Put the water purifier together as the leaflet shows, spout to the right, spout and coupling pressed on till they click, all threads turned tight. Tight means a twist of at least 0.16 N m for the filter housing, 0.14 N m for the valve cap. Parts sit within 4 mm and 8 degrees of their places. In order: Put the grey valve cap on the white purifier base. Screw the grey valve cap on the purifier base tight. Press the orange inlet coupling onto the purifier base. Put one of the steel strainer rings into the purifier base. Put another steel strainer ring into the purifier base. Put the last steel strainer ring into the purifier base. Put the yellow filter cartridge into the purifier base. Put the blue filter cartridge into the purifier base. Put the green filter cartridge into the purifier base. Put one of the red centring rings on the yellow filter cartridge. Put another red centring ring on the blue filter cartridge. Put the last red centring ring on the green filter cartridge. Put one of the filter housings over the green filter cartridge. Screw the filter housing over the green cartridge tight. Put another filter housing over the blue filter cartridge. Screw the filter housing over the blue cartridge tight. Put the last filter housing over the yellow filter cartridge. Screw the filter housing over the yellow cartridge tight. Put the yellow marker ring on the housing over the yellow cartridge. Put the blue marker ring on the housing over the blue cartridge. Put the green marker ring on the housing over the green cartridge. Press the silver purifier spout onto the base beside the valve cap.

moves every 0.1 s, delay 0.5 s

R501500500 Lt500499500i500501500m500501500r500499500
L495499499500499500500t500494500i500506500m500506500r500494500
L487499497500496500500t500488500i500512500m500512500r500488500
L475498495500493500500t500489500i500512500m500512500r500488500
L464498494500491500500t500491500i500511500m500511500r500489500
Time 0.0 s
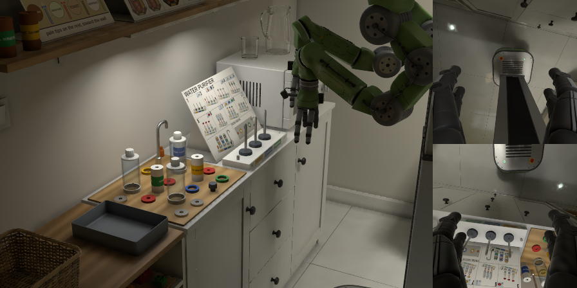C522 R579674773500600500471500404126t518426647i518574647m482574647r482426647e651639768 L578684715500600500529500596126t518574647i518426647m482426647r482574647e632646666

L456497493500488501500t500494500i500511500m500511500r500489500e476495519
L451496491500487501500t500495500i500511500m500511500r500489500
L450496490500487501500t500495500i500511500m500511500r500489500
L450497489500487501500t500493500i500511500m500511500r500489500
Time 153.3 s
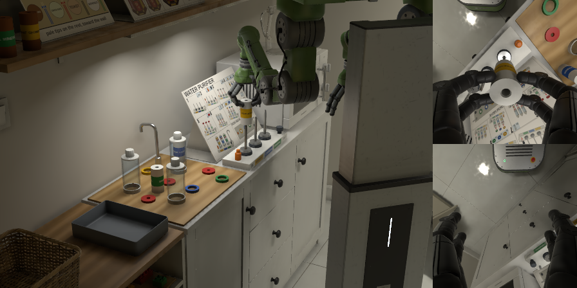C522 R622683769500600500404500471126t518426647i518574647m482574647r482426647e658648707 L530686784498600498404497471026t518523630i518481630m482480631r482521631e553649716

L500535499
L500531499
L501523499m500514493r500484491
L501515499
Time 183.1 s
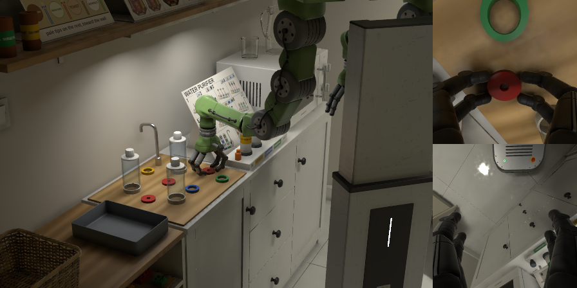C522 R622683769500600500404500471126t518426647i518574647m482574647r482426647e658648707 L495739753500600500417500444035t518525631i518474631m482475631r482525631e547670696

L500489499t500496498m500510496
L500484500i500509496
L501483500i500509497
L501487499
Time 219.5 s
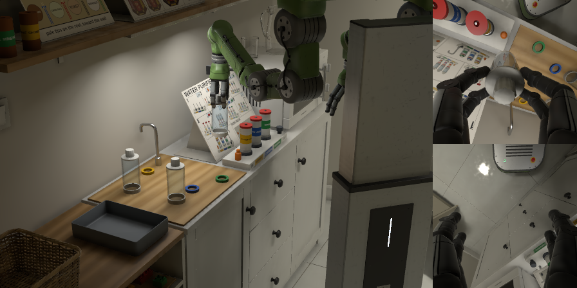C522 R622683769500600500404500471126t518426647i518574647m482574647r482426647e658648707 L512672775499600500494500400042t519529646i518471646m482470646r482529646e545639711

L533499540501488500500
L532503541501488500500
L531504541502489500500
L531504540502489500500
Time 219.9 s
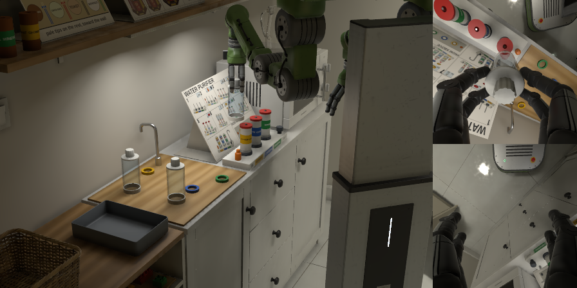C522 R622683769500600500404500471126t518426647i518574647m482574647r482426647e658648707 L526665791500600499510499401042t519529646i518471646m482470646r482529646e549630721

L530503538502489500500
L527502535502490500500
L520501526502493499500
L513499517502495499500
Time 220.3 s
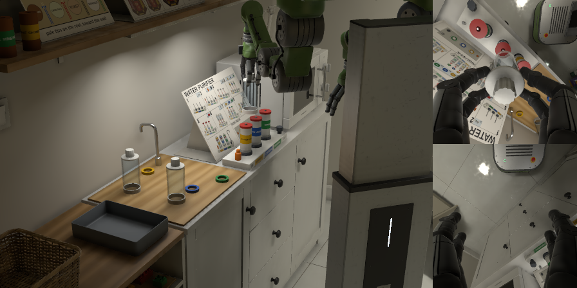C522 R622683769500600500404500471126t518426647i518574647m482574647r482426647e658648707 L539667809500600499527499404042t519529646i518471646m482470646r482529646e552630736

L507499507
hold
L499499498501500500500
hold
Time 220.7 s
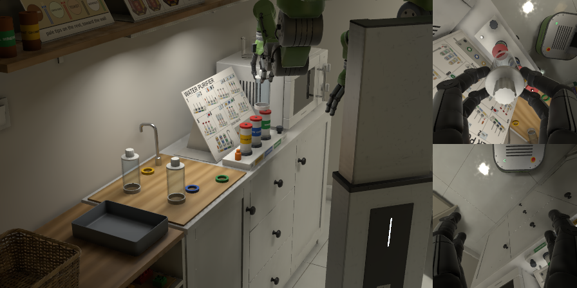C522 R622683770500600500404500471126t518426647i518574647m482574647r482426647e658648707 L549668822500600499539499408042t519529646i518471646m482470646r482529646e557628749

hold
hold
hold
L499499498
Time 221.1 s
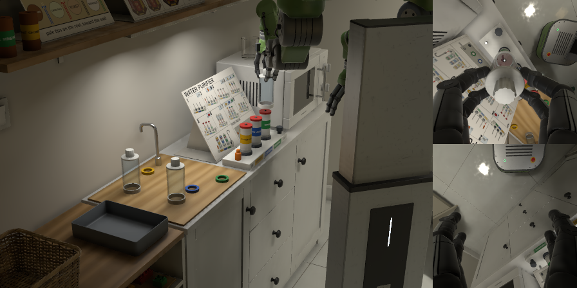C522 R622683769500600500404500471126t518426647i518574647m482574647r482426647e658648707 L551668824500600500541500409042t519529646i518471646m482470646r482529646e557627751

L498499497
hold
hold
hold
L502505499
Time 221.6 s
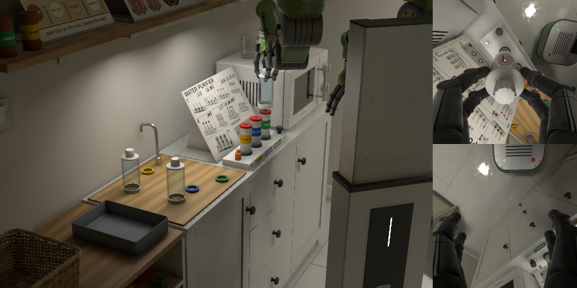C522 R622683769500600500404500471126t518426647i518574647m482574647r482426647e658648707 L550668825500600500541500409042t519529646i518471646m482470646r482529646e557627751

L503511499499500501500
L502512498
L501512498
L500517498
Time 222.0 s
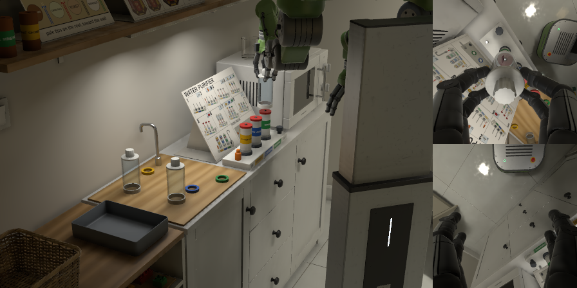C522 R622683769500600500404500471126t518426647i518574647m482574647r482426647e658648707 L550668824500600500541500409042t519529646i518471646m482470646r482529646e557628750

L500524498501500500500
L500533499
L500539499
L500537498
